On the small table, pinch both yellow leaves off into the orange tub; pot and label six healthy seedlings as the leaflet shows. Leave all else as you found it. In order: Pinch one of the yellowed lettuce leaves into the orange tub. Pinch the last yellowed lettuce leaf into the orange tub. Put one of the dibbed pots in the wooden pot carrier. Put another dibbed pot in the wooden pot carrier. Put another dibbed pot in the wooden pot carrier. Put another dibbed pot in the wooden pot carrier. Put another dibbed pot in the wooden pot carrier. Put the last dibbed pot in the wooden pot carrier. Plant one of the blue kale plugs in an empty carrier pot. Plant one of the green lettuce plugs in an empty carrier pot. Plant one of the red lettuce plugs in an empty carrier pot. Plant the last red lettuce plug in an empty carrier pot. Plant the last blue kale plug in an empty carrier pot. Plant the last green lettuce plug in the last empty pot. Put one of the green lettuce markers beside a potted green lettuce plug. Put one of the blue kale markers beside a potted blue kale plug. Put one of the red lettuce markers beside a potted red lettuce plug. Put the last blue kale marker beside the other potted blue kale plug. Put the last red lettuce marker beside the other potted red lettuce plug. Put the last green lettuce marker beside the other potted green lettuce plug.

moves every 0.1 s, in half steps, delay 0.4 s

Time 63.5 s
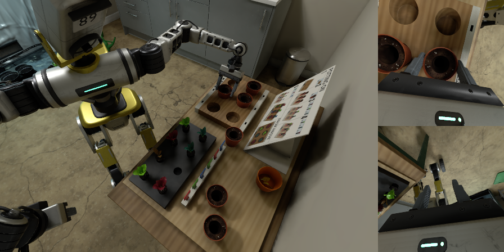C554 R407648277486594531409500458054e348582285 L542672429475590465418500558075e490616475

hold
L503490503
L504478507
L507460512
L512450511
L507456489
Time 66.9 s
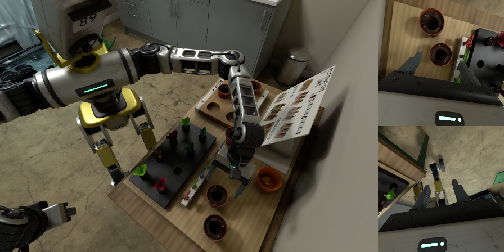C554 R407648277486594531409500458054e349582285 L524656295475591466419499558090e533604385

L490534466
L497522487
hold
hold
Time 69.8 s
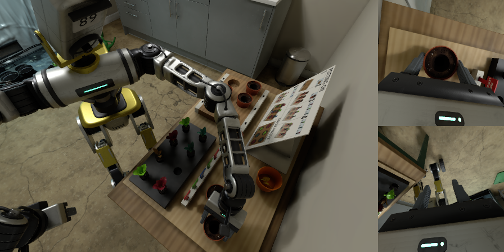C554 R407648277486594531409500458054e348582285 L518673272475591466418500558075e521613362

L542412541
L544420557
L543432571
L537452586
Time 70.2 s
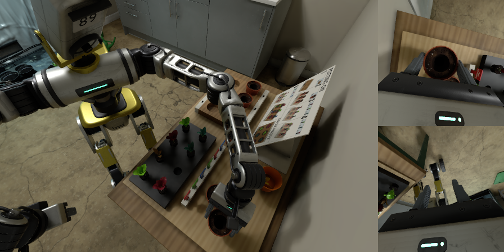C554 R407649277486594531409500458054e348582285 L523655276476591466418500558075e524604366

L531470597
L526490603
L520504606
L516516607
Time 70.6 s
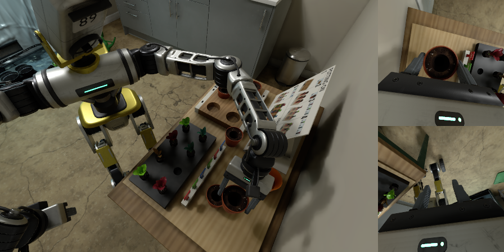C554 R407648277486594531409500458054e348582285 L531641291476591466418500558075e531598380

L511522608
L511526608
L513526606
L514524605
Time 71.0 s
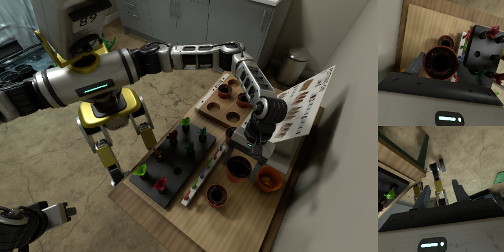C554 R407648277486594531409500458054e348582285 L536641314476591465418500558075e536600403

L517524605
L518522607500500500500
L520520606
L521518604
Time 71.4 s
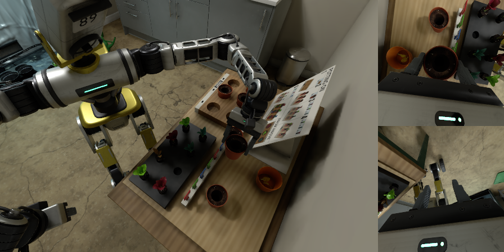C554 R407648277486594531409500458054e348582285 L538646337476591465418500558075e534605426

L524516605
Re500498500 L526516606e455520565
L526516603e455522558
L526524598e457520549
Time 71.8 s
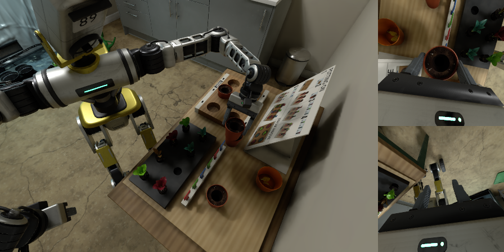C554 R407648277486594531409500458054e348582285 L542650361476591465418501558075e526608445

L526534590
L517538558
L508538525
L502524506
